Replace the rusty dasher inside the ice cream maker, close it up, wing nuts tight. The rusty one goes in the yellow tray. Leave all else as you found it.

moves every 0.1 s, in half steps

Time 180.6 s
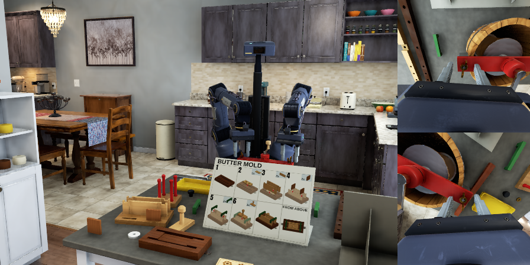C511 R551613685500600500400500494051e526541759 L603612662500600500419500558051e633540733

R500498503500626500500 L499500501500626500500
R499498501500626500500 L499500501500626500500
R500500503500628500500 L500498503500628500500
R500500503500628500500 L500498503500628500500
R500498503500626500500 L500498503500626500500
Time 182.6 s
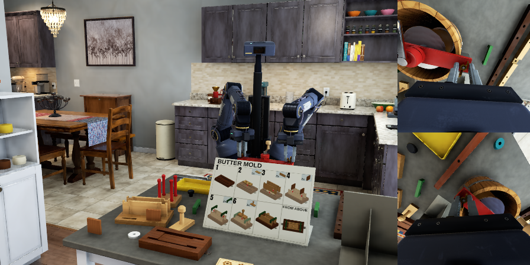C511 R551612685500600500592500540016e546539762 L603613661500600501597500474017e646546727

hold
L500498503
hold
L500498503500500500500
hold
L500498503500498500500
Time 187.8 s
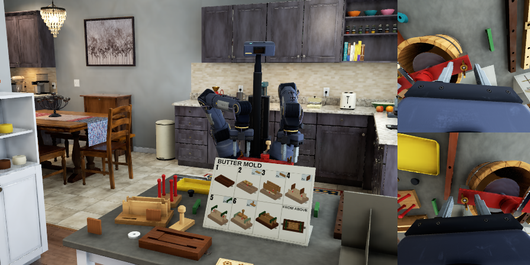C511 R551612685500600500596500472051e513549754 L603612662500600500558500418051e617538738

R500498503501626501500 L500498503500626500500
R500498503500626500500 L500498503500626500500
R500498503499628501500 L500500503499628501500
R500498503500628500500 L500498503499628501500
R500498503500628500500 L501498501500626500500
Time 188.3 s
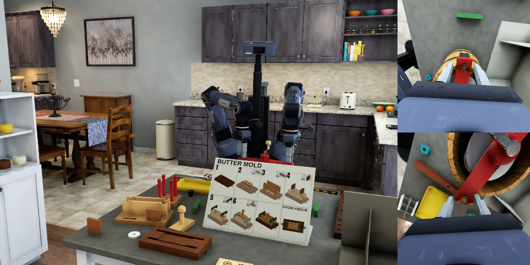C511 R551612685500600500528500404051e517545756 L603612662500600500462500408051e625538736

R499498501500626500500 L500498500500626500500
R500498503500626500500 L499498501500628500500
R500500503500626500500 L500498503500626500500
R500498503501628501500 L500498503500626500500
R500498503500594500500 L500498503500594500500
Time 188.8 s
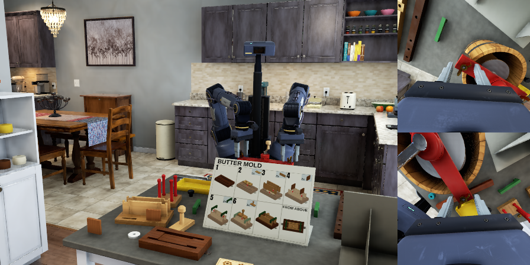C511 R551612685500600500419500442051e523542758 L603612662500600500400500505051e631539734

R501498501500548500500 L500500503500548500500
hold
R499500501
L499498501
hold
R500498503500500500460 L499498501500500500460
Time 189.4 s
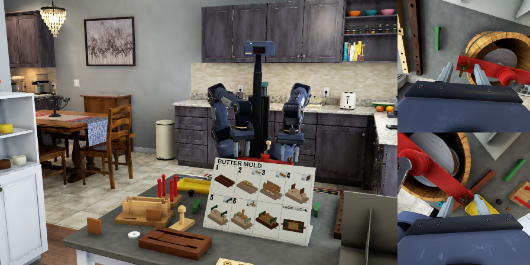C511 R551612685500600500408500460051e525541758 L603612662500600500403500526051e632539733

R500498503500500500460 L500498503500500500460
R500498503500500500460 L500498503500500500460
hold
L500498503499500499460
R499498501500500500463 L500498503499500499472
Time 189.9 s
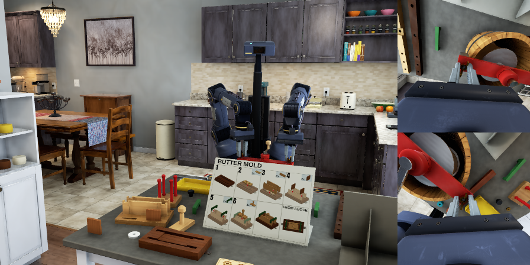C511 R551612685500600500408500460017e525541758 L603612662500600500404500526016e632539734

hold
L500498503500500500500
hold
hold
R499498501499490499500 L500498503500490500500
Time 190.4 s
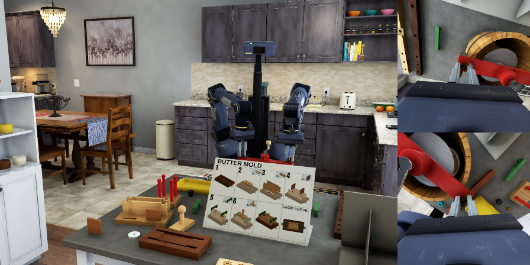C511 R551612685500600500408500460016e525541758 L603612662500600500403500526016e632539734

R499498501499452499500 L500498503500448500500
R499498501500414500500 L500498503500404500500
R497498503500394500500 L500498503500382500500
R497498503499390499500 L500498503500376500500
R497498503500386500500 L500498503500374500500
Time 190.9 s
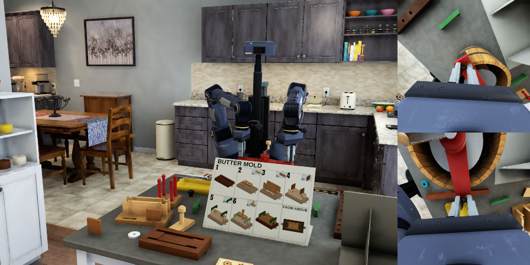C511 R551612685500600500463500407016e521543757 L603612662500600500418500443016e628538735

R499498504500386500500 L500498503500374500500
R499498504500388500500 L500498503500376500500
R499498504500388500500 L500498503500376500500
R500498503500390500500 L500498503500378500500
R499498504500400500500 L500498503500378500500
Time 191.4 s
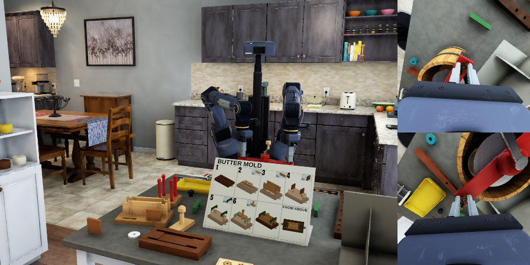C511 R551612685500600500557500418016e516546755 L603612662500600500513500401016e621537737

R499496504500436500500 L500498503501376499500
R499494504 L500498503501388499500
R499494504500496500500 L500496503500428500500
L500494503
hold
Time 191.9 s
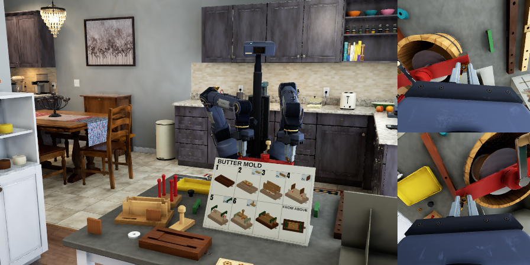C511 R551611685500600500572500431016e515547755 L603611662499600500570501428016e616538738

hold
hold
R499480504 L499478501
R494460503 L503458503
R475452504500510500500 L525452511499504499500
R449462503500518500500 L552462520500510500500
